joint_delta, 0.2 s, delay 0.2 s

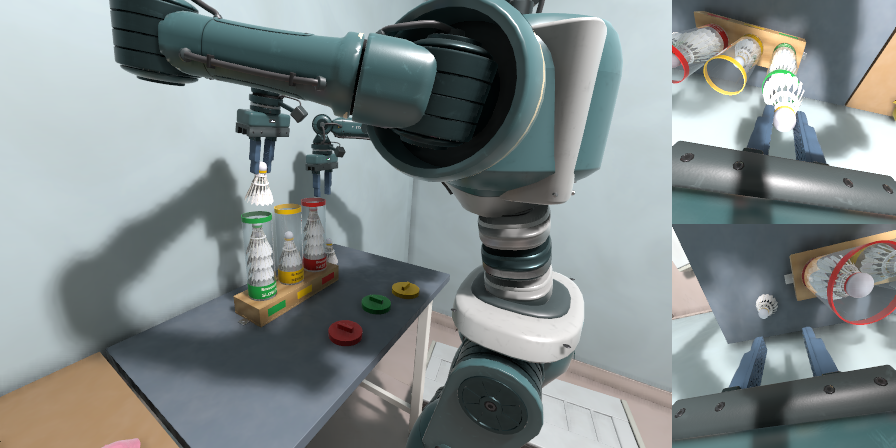R joints 83 31 -80 73 -98 93 -141, 564 -185 275, 1 1 -100, -4 100 1, 44. L joints 104 33 -91 100 -89 91 -112, 488 117 385, 21 2 -98, -2 100 1, 24. Torso joints 482. Base. Camera -77 565 461, 59 -76 -29, -79 -61 0

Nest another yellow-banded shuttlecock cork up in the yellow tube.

R429503477406466405408500 L499362488434455471576497 T502
